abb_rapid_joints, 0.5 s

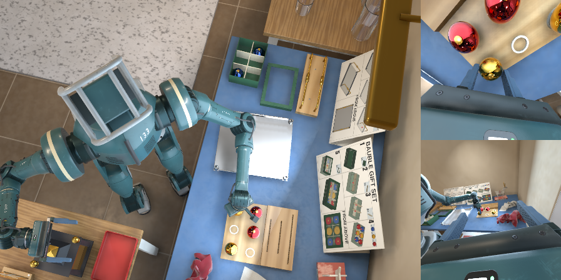R joints -29 41 52 128 -47 72 -58, 310 -300 406, 48 88 -7, 88 -48 6, 110. L joints 20 42 -33 101 -135 94 36, 414 282 56, 1 0 -100, 7 -100 0, 51. Torso joints 455. Base. Camera 623 63 1802, -29 14 -95, 44 90 0
T_ROB_R: MoveAbsJ [-29.0,41.5,52.3,127.8,-46.6,71.7,-57.8], vmax, fine, tool0;
T_ROB_R: g_MoveTo 110.0;
T_ROB_L: MoveAbsJ [20.3,41.6,-32.7,100.8,-134.7,94.4,35.5], vmax, fine, tool0;
T_ROB_L: g_MoveTo 50.8;
Set_torso [455.2];
Set_base [0.0,0.0,0.0];

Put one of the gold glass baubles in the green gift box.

T_ROB_R: MoveAbsJ [-29.1,41.4,52.2,127.8,-46.6,71.7,-57.9], vmax, fine, tool0;
T_ROB_L: MoveAbsJ [24.3,44.7,-31.2,106.9,-129.5,101.7,38.8], vmax, fine, tool0;
T_ROB_L: g_MoveTo 48.3;
Set_base [-0.1,0.1,0.0];
